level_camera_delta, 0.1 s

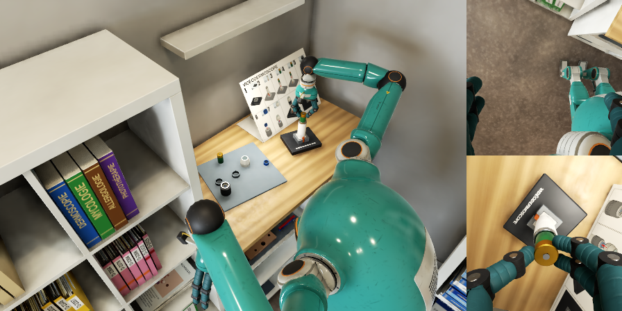R 245 945 1160, -1 100 1, -89 -1 45, 17, tips 0 -17 145, 12 17 146, -12 17 147. L -87 775 369, 0 100 1, 48 -1 88, 126, tips 0 75 145, 12 -74 147, -12 -74 147. Base. Camera 1120, -4 71 70, 100 6 0

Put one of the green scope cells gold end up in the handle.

R500504500500500500485t500510497i500492497m500491497 B500500500
